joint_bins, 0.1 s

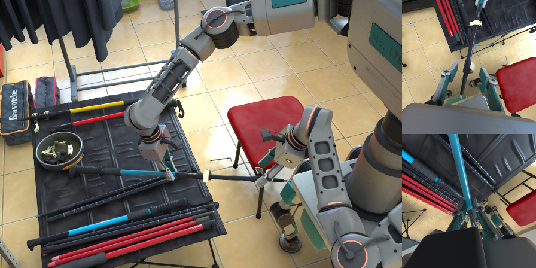R joints 82 23 -109 50 130 -83 80, 619 -265 130, -25 10 -96, -53 -85 5, 17. L joints 57 4 -91 114 64 -115 110, 371 -109 228, 32 -24 -92, -51 -86 4, 62. Torso joints 203. Camera 771 527 1166, -21 -65 -73, -95 30 0

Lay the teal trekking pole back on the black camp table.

128 128 128 128 128 128 128 0 131 127 131 133 138 119 136 110 128
